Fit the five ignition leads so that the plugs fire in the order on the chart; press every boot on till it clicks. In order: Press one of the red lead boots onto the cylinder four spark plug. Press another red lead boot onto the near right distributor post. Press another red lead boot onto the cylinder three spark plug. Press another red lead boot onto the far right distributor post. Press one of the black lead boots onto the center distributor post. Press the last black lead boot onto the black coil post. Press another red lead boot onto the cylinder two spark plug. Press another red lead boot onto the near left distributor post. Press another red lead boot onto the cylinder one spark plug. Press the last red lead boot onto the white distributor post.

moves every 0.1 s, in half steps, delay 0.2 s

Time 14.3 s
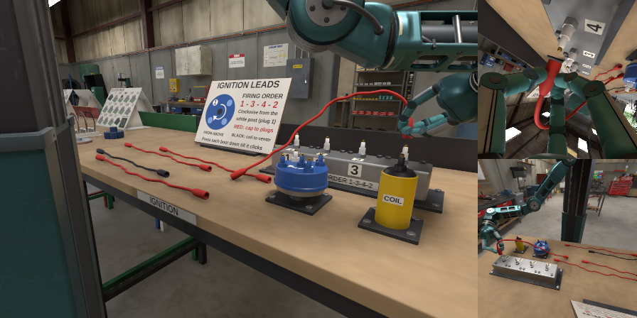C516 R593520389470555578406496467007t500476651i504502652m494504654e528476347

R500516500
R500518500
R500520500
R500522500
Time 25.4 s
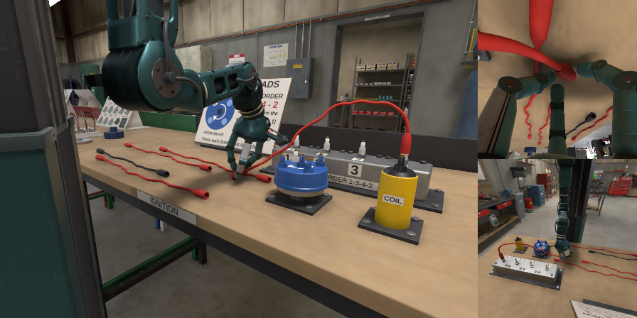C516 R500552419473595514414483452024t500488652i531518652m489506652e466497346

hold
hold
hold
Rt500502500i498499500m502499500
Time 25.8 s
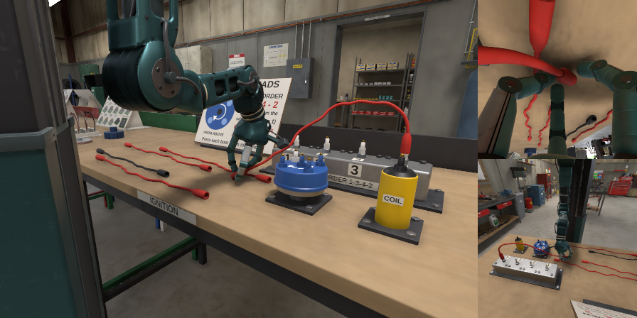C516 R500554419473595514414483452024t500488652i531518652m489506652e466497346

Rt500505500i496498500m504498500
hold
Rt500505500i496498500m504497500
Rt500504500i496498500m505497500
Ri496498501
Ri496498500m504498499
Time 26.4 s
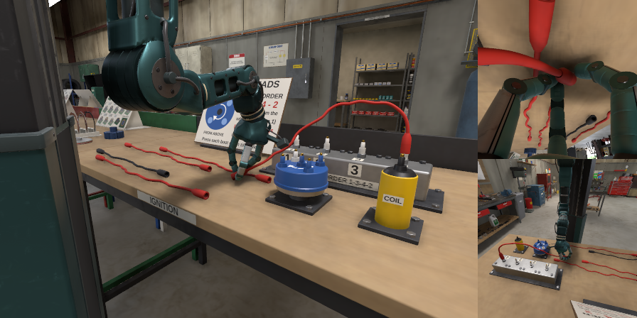C516 R500554419473595514414483452016t500492653i528516652m492505653e466497346

Ri496498500
Rt500508496i493496497m510494494
Rt500519488i478488489m524486482
Rt500529479i466481478m535480467
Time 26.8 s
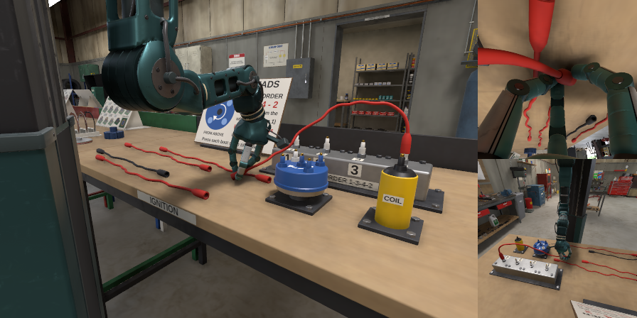C516 R500554419473595514414483452013t500493654i525514653m493504654e466497346

Rt500532476i464479474m538478461
R500498500m538478462
R500490500i465480475
R502476499
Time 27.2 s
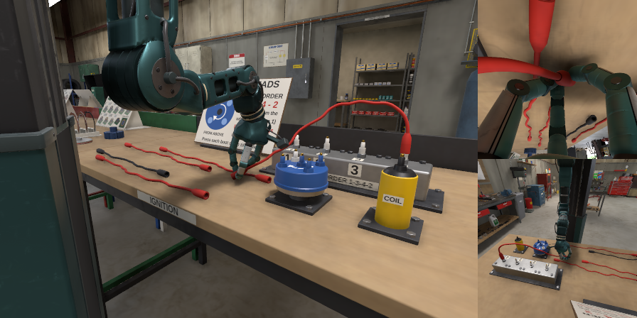C516 R500554419473595514414483452008t500495652i522513651m494503653e466497346

R507454495496504498500
R516440489491508494500
R532442476484520484500
R545454464477532477500
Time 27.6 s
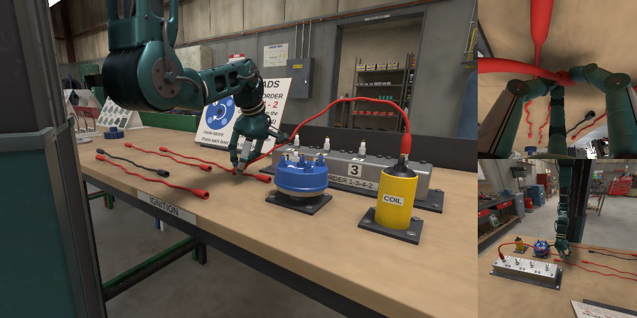C516 R501549418474595514413483453008t500495652i522512651m495503653e466497346

R552464456473538472500
R552466456474540469500
R550462456476540468500
R545458456477542470500
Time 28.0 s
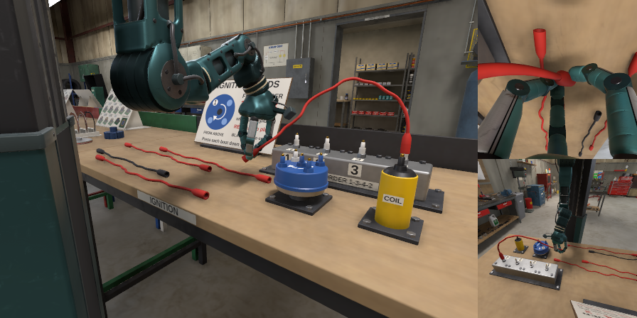C516 R509539411489599504404491473007t500495652i522512651m495503653e468497349

R541456457475542471500
R537456459473540472500
R537462459472540473500
R538466457472542473500
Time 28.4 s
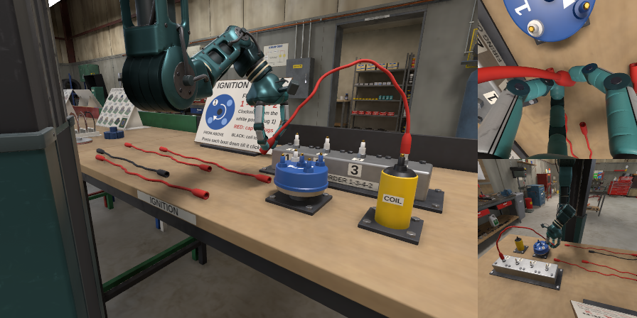C516 R519530402509599488400509502007t500495652i522512651m495503653e471497353

R541470450472542473500
R541472443473542472500
R538476439472542471500
R535480439472540471500
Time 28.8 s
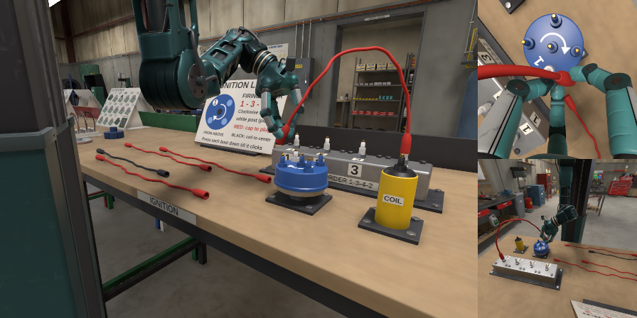C516 R527523392520592465408530526007t500495652i522512651m495503653e474497360

R532494444473536472500
R525508451478530476500
R514518468484518484500
R506520484492508491500
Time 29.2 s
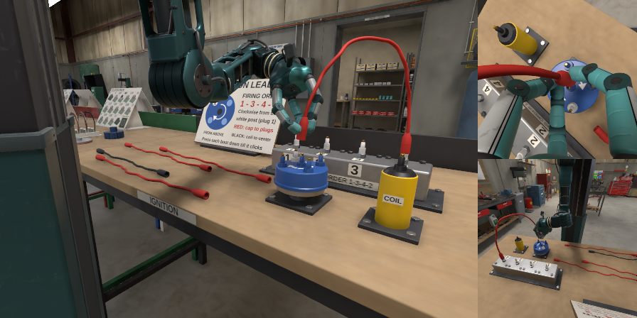C516 R535519379524578443427553542007t500495652i522512651m495503653e476497363

R501514494
hold
hold
R500500500
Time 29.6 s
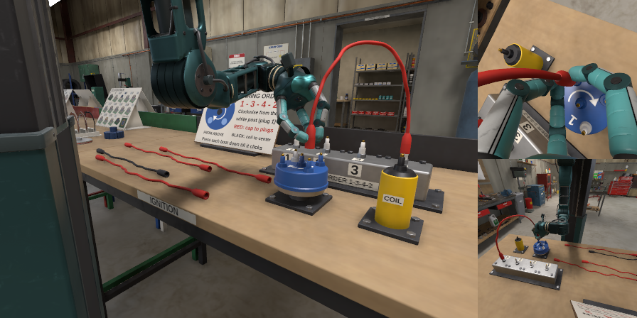C516 R537522374525572435435562544007t500495652i522512651m495503653e477497363

hold
R500502500
R501508497502502499500
R501514494503504498500
R501518494
R501520497
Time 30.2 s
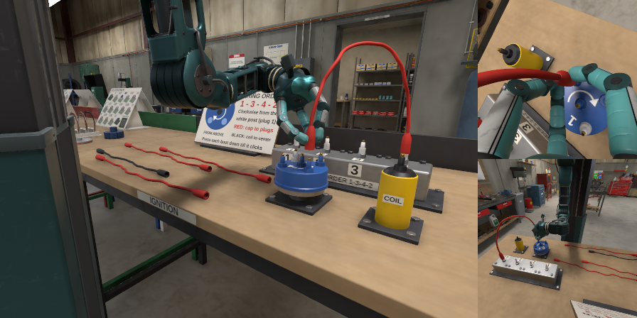C516 R537523374525572435436562545007t500495652i522512651m495503653e477497363

R500522500
R501520502
R501520502
R500520500
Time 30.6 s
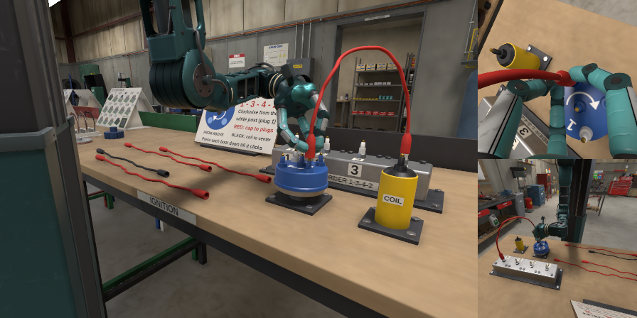C516 R537527373524573436436562546007t500495652i522512651m495503653e477497363

R500518500
R502520499
R501520497
R502524496
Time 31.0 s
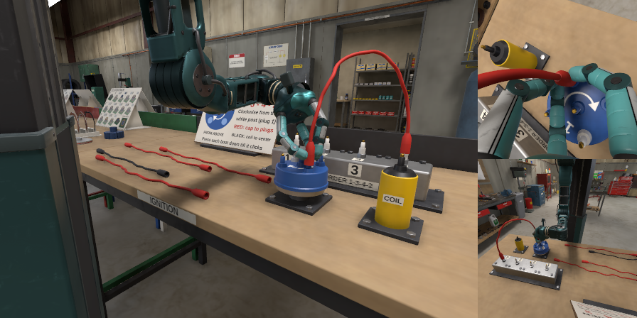C516 R537530374525572436437562546007t500495652i522512651m495503653e477497363

R502524496
R502522496
R503522493
Rm537479463
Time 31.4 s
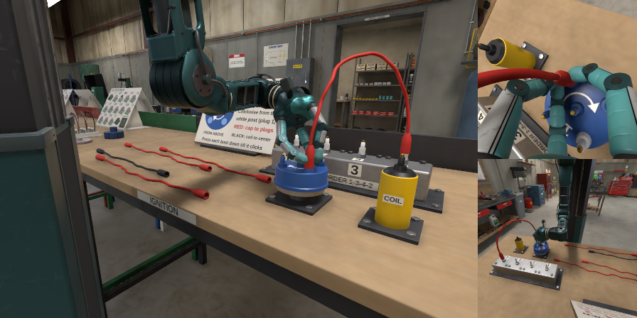C516 R537532373525572435437563546007t500495652i521512651m495503653e477497363

R502510496
R502502496
R502498499
R500492500
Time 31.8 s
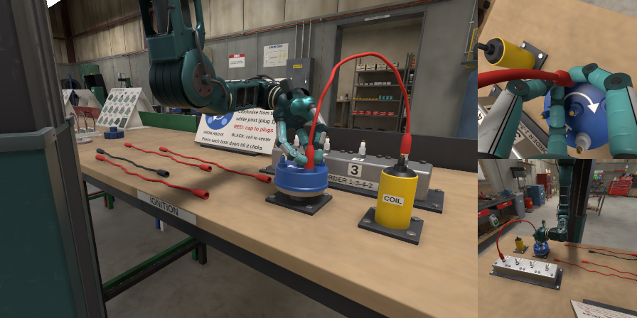C516 R537533373525572435437562546007t500495652i521512650m495503653e477497363

hold
hold
hold
Rt500496499i501500498m506497494
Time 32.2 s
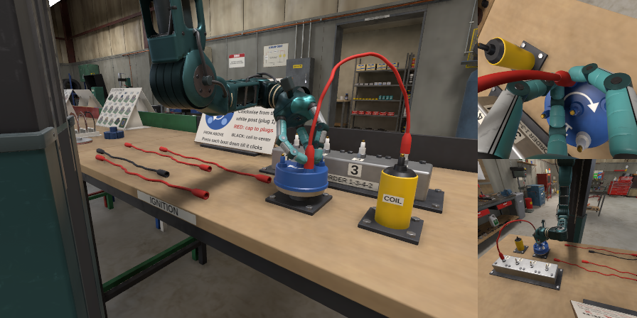C516 R537532373524573436436562546007t500495652i522512651m495503653e477497363

Rt500493500i509505499m495503500
Ri508505497
Ri509505498
Ri507504500
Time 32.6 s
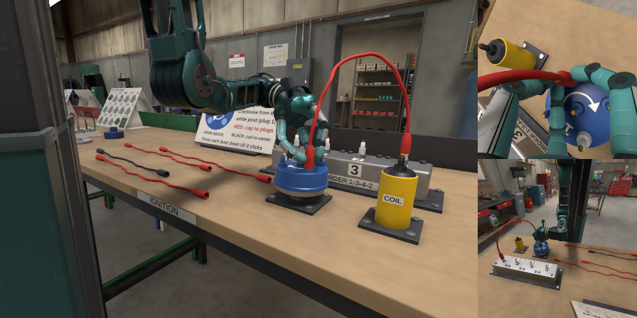C516 R537532373525573436436562546015t500490652i526515650m493504652e477497363

Ri503502503
hold
Ri499499503
hold
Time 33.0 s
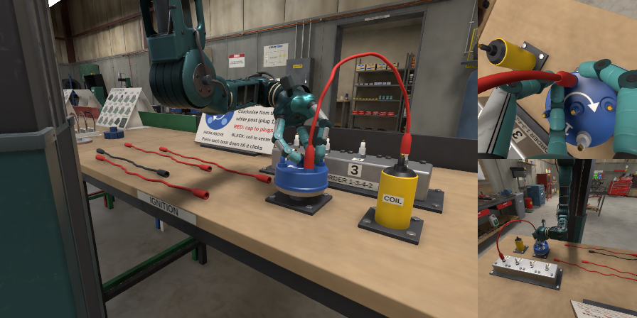C516 R537531373524573436436562546025t500488652i533519650m490506653e477497363

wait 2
R500494514500498500500
R498488533500496500500
R500482563501490497500
R500478588499482498500
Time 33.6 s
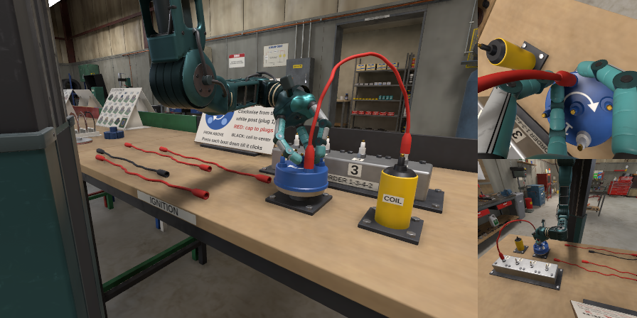C516 R537531374525573436436562546024t500488652i532519652m490506653e477497363

R500460602496474501500
R499438596489470505500
R497408566479466508500
R494390531468464513500
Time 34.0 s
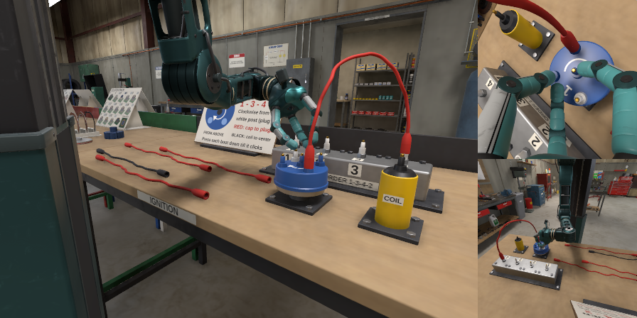C516 R537526390533572438432563537024t500488652i532518652m490506653e479495372

R484394509459460521500
R475420503453454530500
R465486512459448539500
R458552527470448548500
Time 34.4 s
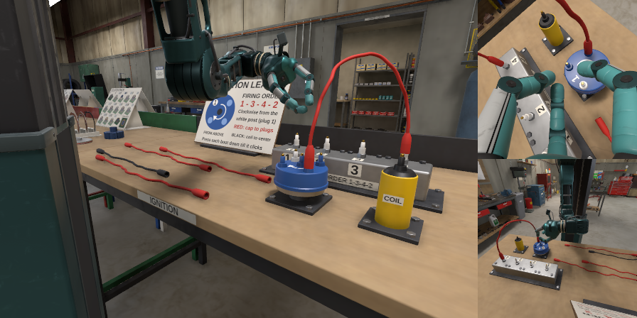C516 R535503400543561433418558499024t500488652i532518652m490506653e477494376

R451596531478452552500
R450610533482458551500
R452614533485458552500
R457610537487456551500
